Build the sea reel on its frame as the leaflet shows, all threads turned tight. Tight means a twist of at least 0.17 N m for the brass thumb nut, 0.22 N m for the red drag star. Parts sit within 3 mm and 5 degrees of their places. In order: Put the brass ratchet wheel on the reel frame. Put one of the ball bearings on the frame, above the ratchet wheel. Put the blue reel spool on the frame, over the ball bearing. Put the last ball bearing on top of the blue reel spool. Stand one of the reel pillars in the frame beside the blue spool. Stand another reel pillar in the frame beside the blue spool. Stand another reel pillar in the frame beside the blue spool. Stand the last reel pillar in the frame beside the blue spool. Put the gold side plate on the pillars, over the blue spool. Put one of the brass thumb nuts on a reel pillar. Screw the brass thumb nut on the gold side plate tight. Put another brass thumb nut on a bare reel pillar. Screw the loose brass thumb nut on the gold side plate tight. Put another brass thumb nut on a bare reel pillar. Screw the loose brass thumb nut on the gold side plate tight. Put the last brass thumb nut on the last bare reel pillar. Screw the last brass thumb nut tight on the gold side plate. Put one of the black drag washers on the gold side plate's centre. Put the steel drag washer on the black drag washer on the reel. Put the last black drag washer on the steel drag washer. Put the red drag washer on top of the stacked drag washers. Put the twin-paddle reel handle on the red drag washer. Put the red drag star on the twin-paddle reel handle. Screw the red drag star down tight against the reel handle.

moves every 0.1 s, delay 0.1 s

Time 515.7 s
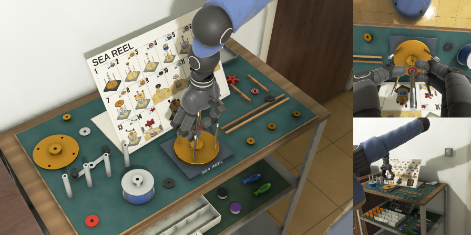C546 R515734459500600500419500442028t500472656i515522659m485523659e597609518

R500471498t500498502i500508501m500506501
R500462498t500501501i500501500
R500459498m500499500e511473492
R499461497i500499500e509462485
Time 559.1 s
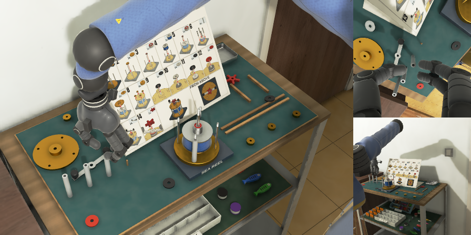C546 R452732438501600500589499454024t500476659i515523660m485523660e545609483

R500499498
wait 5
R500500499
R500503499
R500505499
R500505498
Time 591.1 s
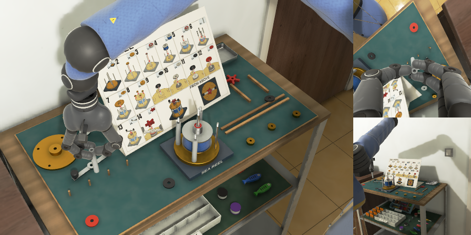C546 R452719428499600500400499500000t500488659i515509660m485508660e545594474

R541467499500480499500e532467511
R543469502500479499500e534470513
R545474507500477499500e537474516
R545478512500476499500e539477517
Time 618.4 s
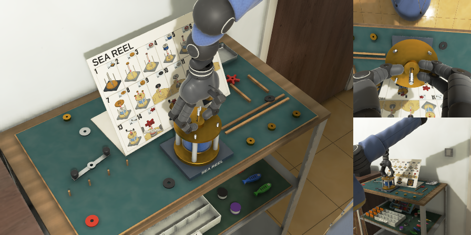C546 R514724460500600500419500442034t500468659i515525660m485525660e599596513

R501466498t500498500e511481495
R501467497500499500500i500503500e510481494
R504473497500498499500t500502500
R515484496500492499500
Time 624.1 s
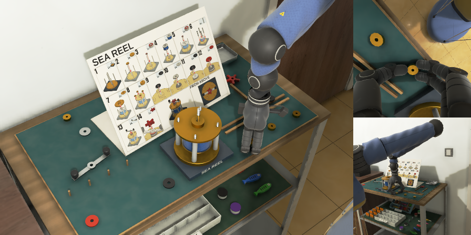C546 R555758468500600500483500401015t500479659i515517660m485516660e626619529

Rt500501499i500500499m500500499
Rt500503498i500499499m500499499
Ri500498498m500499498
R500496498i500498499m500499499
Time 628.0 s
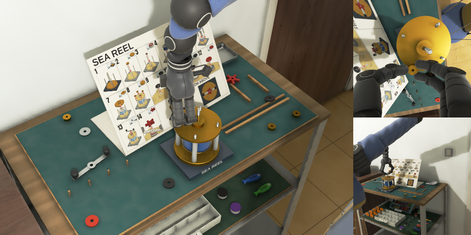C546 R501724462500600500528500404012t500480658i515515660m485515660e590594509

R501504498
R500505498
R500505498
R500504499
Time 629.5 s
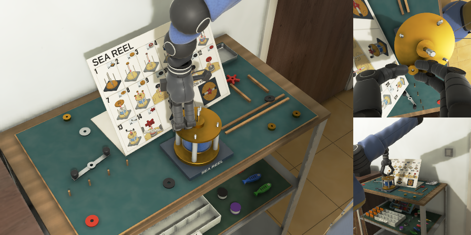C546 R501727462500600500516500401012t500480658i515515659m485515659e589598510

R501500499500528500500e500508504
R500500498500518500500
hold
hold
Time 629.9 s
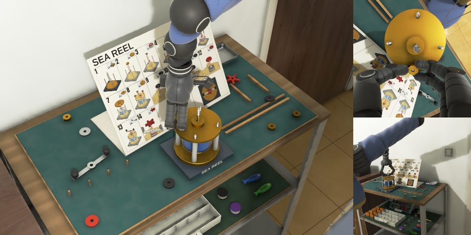C546 R502727462500600500484500401012t500481658i515515659m485515659e589600511

hold
R500496498t500502499i500498499m500498499
R500492498t500499500i500499500m500499500
R497487496t500499500i500501500m500501500
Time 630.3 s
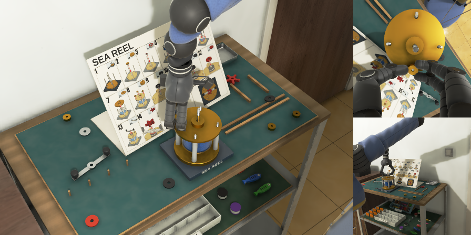C546 R502726462500600500484500401013t500480659i515515660m485516660e590599511

R494482494t500498499i500503499m500503499
R490483490500500500500t500496500i500504498m500504499
R489492488t500492500i500509500m500509500
R487499483t500486502i500517501m500516501e482500490
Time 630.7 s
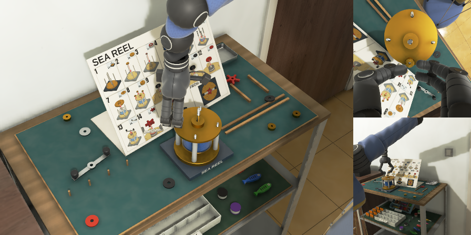C546 R498721459500600500484500401022t500476658i515520660m485520660e587597508

R488500479t500485508i500523513m500523513
R502500486t500481518i500521518m500521518
R518499495
R525499496i500505507m500506507
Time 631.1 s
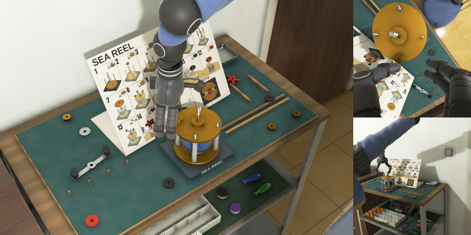C546 R496721454500600501484501401060t500461669i515544675m485544674e583596506

R522504491t500491505i500501502
R514507485t500492502
R506508480t500493500
R499507476e488505496
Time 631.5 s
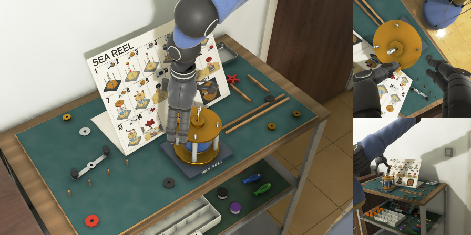C546 R503720448499600503484503401072t500452675i515547678m485547678e585594506

R492506476
R482505484
R475505497t500507501
R479504511t500509501
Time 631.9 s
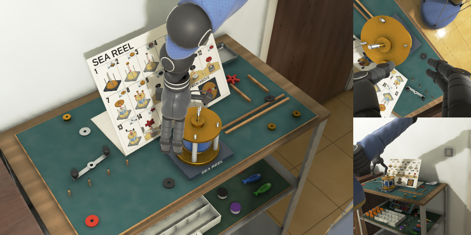C546 R498721443500600503484503401076t500448675i515547678m485547678e579594502

R490500521t500503501
R502498523t500500501
R509498519e517500510
R514498512
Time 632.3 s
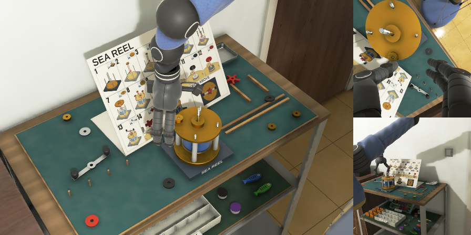C546 R495721452500600500484500401070t500455676i515547678m485547678e582596506

R520500505
R521501496t500499500
R518500489
R511499482t500503500
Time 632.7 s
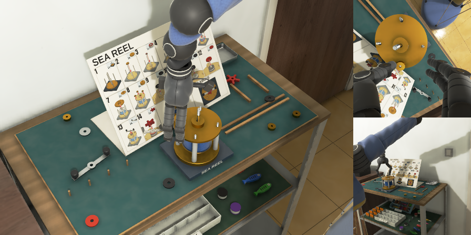C546 R503721453500600500484500401076t500448677i515547678m485547678e588596508

R504500477t500504500
R495500474t500506500
R488500473t500508500e480499489
R478500484
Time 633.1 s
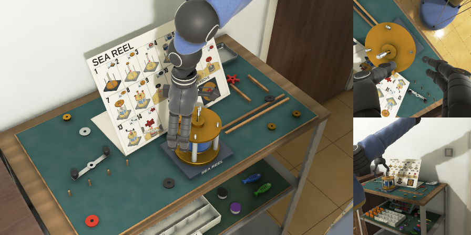C546 R502721444500600500483500401073t500451677i515547678m485547678e582595505

R473500498
R480499512t500499500
R492498521
R502498523t500498500
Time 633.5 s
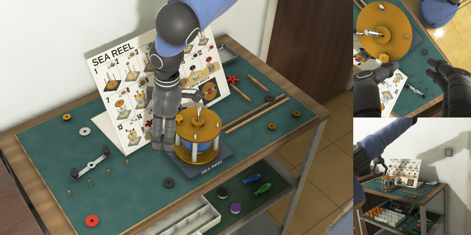C546 R494722448500600500484500401071t500453677i515547678m485547678e579596504

R508499519
R514500512t500496500e515499508
R520500505
R522500495t500497500
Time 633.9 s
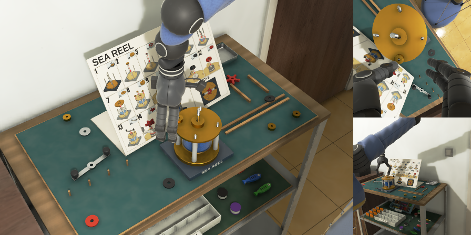C546 R499721454500600500484500401074t500450677i515547678m485547678e585596507

R518500488
R511500482t500503500
R504500477
R496500474t500506500
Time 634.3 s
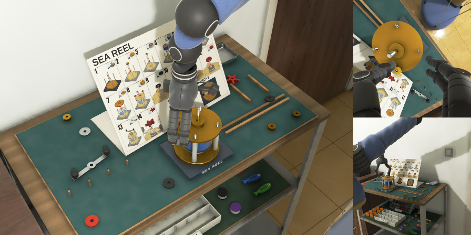C546 R504722449500600500484500401078t500446677i515547678m485547678e586596507

R488500474t500508500
R478500484t500508500e480501489
R473500497
R480499511t500499500
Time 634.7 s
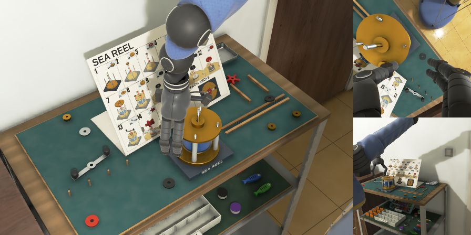C546 R496722443500600500483501401070t500454677i515547678m485547678e578595503

R491498520
R502498523
R508499519
R514500512
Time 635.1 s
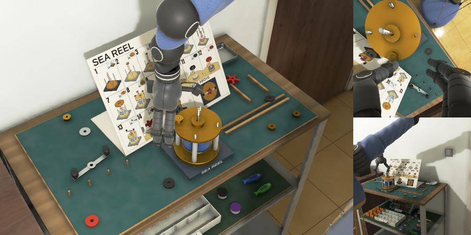C546 R495722452500600500484500401069t500455676i515547678m485547678e582597506

R519500505t500496500e515499507
R521500496
R519500489
R512500483
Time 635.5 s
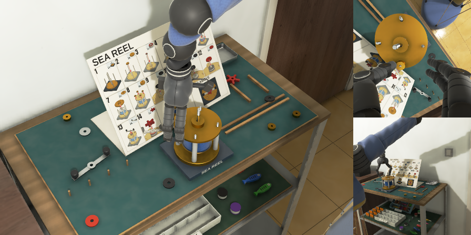C546 R503722453500600500484500401076t500448676i515547678m485547678e587596508

R504500478t500504501
R496499473
R488500472t500507500
R478500483t500508500e479502489
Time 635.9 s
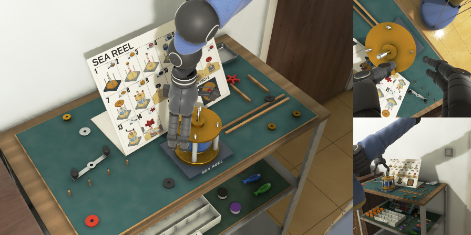C546 R503722444500600501483501401075t500449677i515547678m485547678e582596505

R473500495e483502491
R483499500t500500499
R495499500t500498500
Rt500498500
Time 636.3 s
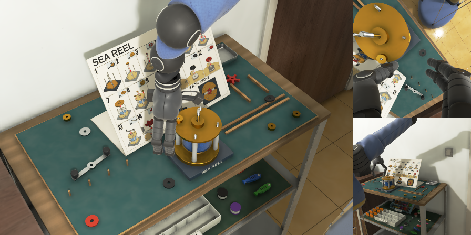C546 R495722443500600500484500401071t500453676i515547678m485547678e577596502

hold
hold
hold
R499499498
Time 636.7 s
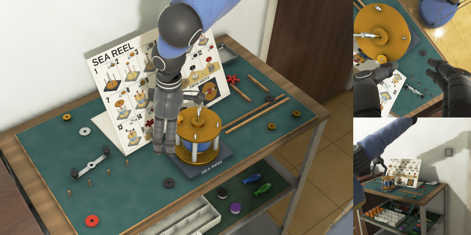C546 R495722443500600500484500401072t500452677i515547678m485547678e577596502

R499499498
R500499498
hold
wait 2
R498499509
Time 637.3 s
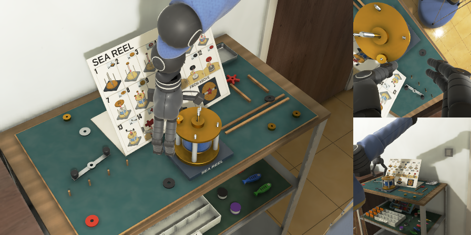C546 R495722443500600500484500401072t500452677i515547678m485547678e577596502

R496499520
R500499523
R506500520
R513500514e515499508
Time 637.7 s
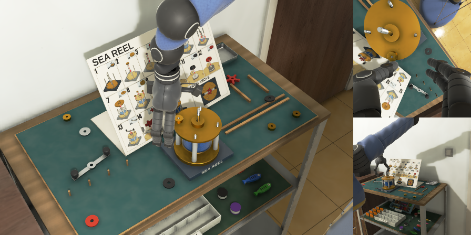C546 R495722452500600500484500401070t500454677i515547678m485547678e581597506

R518499507t500497500
R521499498
R520499492
R516498491
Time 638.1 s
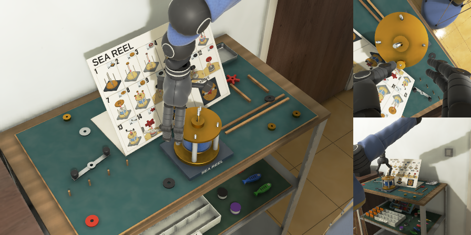C546 R502722454500600500484500401075t500449677i515547678m485547678e587596508

R510497492t500503500
R505497496t500502500
hold
hold
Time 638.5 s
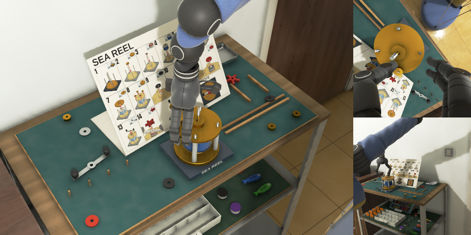C546 R505721452500600500484500401072t500452677i515547678m485547678e589595509

hold
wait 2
R501498498
hold
hold
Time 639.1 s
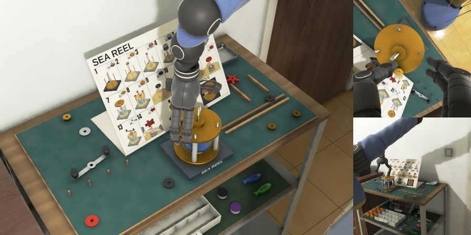C546 R506721452500600500484500401072t500452677i515547678m485547678e589595509

R500499499
hold
R500498499t500504494i500496494m500496494
R499496500t500509489i500488482m500488482
R499493501t500511484i500489483m500488483
R497493505t500511487i500490488m500490488
R495495510i500490496m500490496
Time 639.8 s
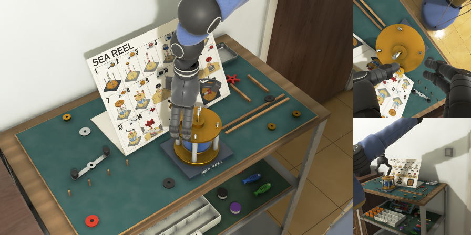C546 R505719453500600500484500401049t500463664i515534662m485534662e590594509

R494499513500499499500t500504497i500489499m500489499
R494503514500497500500t500503499i500495500m500495500e501502501
R494506513500493500500t500505500i500495500m500495500e500503501
R494507511501490500500t500506500m500497500
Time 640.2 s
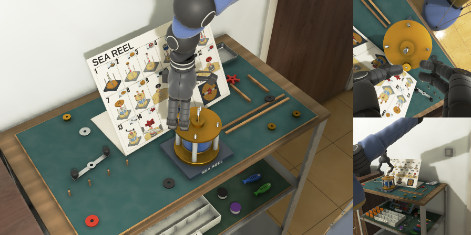C546 R503720459500600500487500401033t500469658i515525660m485525660e591595509

R497509505501488500500t500506500
R498509501500486501500
R500507499500485501500t500499500
R500505499501485500500t500500499i500498500m500498500
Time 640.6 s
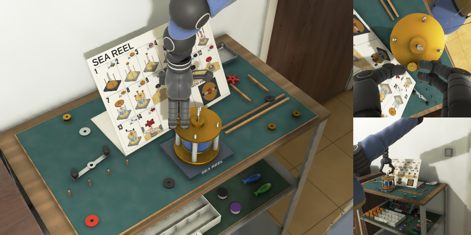C546 R501724462500600500506500400024t500475658i515522660m485522660e590597510

R500504499501485500500t500502500i500499500m500499500
R499503499500486500500t500502500
R500502499500488500500t500502501i500501500m500501500e499499499
R500500498500490500500
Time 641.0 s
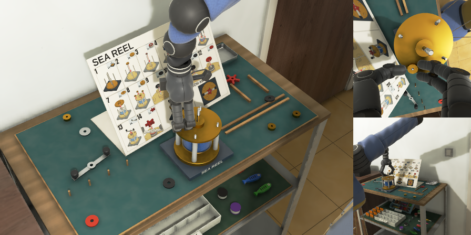C546 R501726462500600500527500404022t500476658i515521660m485521660e589596509

R500499498500492500500
R500499499500495500500
hold
hold
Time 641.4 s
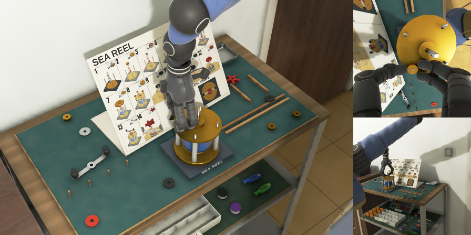C546 R501727462500600500537500407022t500477659i515522660m485522660e589595509

hold
Rt500505500i500495500m500495500
R500499498
Rm500495500
Rt500498500i500499500m500495500
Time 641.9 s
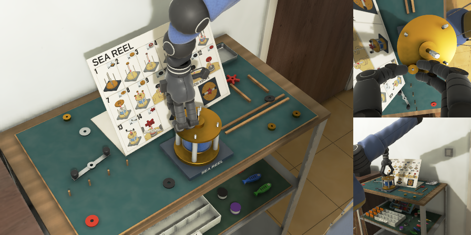C546 R501727462500600500537500407016t500479659i515518660m485517660e589596509

Rt500502498i500498499m500498499
Rt500508495i500493497m500494497
Rt500515492i500489494m500491494
R500499499500502500500t500511494i500491496m500493496
R501499498500513500500t500511495i500490496m500492497
R501499498501526500500m500492496
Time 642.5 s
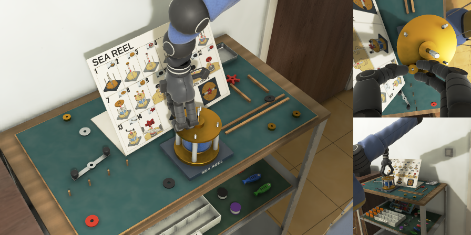C546 R501727462500600500534500406013t500481658i515518660m485516659e589596509

R501500498501532500500t500512494i500489495m500491496e500508504
R501500498500534500500t500513493i500488494m500490495
R500500498500534500500t500515492i500487493m500488494
R500500498500534500500i500486492m500488493e500510505
